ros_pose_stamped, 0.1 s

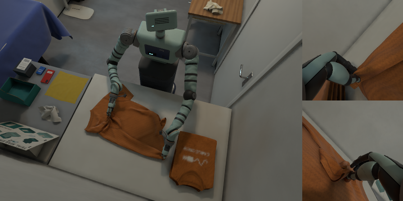R 582 -216 45, 56 0 -83, 83 0 56, 19, tips 13 39 105, 17 71 105, 4 71 105. L 761 255 35, 25 0 -97, -97 0 -25, 0, tips 11 -30 105, 18 -42 105, 4 -44 106. Base. Camera 950 214 1315, -40 -12 -91, -31 95 1
right_pose: {position: {x: 0.5819, y: -0.2157, z: 0.0448}, orientation: {x: 0.675, y: 0.677, z: 0.210, w: 0.207}}
right_gripper: {position: 0.0191}
right_thumb: {thumb_x: 0.0125, thumb_y: 0.0391, thumb_z: 0.1048}
right_index: {index_x: 0.0172, index_y: 0.0707, index_z: 0.1052}
right_middle: {middle_x: 0.0038, middle_y: 0.0707, middle_z: 0.1052}
left_pose: {position: {x: 0.7610, y: 0.2555, z: 0.0354}, orientation: {x: -0.702, y: 0.701, z: -0.087, w: 0.090}}
left_gripper: {position: 0.0001}
left_thumb: {thumb_x: 0.0114, thumb_y: -0.0303, thumb_z: 0.1052}
left_index: {index_x: 0.0184, index_y: -0.0418, index_z: 0.1054}
left_middle: {middle_x: 0.0042, middle_y: -0.0442, middle_z: 0.1063}
base: {forward: 0.0000, left: 0.0000, turn_left: 0.000}

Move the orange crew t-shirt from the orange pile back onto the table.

right_pose: {position: {x: 0.5844, y: -0.2159, z: 0.0472}, orientation: {x: 0.676, y: 0.674, z: 0.209, w: 0.212}}
right_gripper: {position: 0.0133}
right_thumb: {thumb_x: 0.0124, thumb_y: 0.0404, thumb_z: 0.1048}
right_index: {index_x: 0.0172, index_y: 0.0657, index_z: 0.1052}
right_middle: {middle_x: 0.0037, middle_y: 0.0657, middle_z: 0.1052}
left_pose: {position: {x: 0.7611, y: 0.2554, z: 0.0354}, orientation: {x: -0.702, y: 0.701, z: -0.087, w: 0.090}}
left_gripper: {position: 0.0000}
left_thumb: {thumb_x: 0.0192, thumb_y: -0.0743, thumb_z: 0.0765}
left_index: {index_x: 0.0133, index_y: -0.0121, index_z: 0.0865}
left_middle: {middle_x: 0.0042, middle_y: -0.0274, middle_z: 0.0958}
base: {forward: 0.0002, left: 0.0000, turn_left: 0.000}
